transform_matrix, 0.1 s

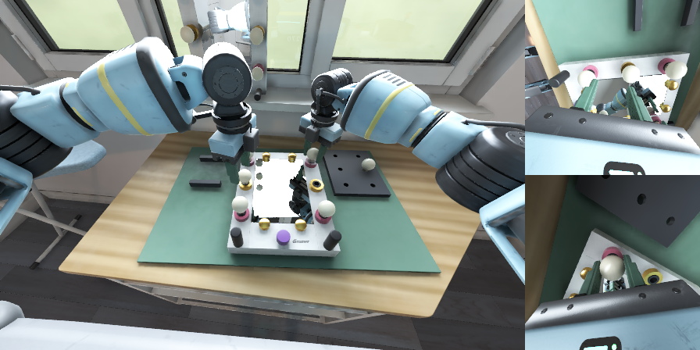R 657 -127 87, 0 0 -100, -71 -70 0, 38. L 507 78 159, 0 -1 -100, 96 -28 1, 51. Base. Camera 220 6 459, 67 5 -74, 7 -100 0
right matrix: 0.700 -0.714 -0.002 0.657 -0.714 -0.700 -0.003 -0.127 0.000 0.004 -1.000 0.087; gripper: 0.038
left matrix: 0.280 0.960 0.005 0.507 0.960 -0.280 -0.007 0.078 -0.006 0.007 -1.000 0.159; gripper: 0.051
base: 0.000 0.000 0.000

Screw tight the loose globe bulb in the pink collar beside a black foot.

right matrix: 0.324 -0.946 -0.003 0.657 -0.946 -0.324 -0.002 -0.128 0.000 0.004 -1.000 0.086; gripper: 0.036
left matrix: 0.127 0.992 -0.003 0.478 0.992 -0.127 -0.008 0.077 -0.008 -0.002 -1.000 0.156
